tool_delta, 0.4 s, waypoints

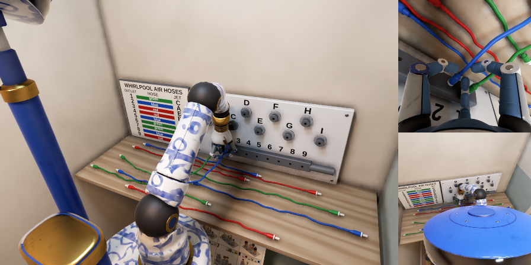R 54 706 991, 0 100 7, -95 -2 32, 25, tips 0 -21 132, 19 11 133, -17 11 132. Base. Camera 1655, -4 50 86, 100 7 0

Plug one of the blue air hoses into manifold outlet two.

R511493481503500517505t500500500i500500500m492501503 B500500500
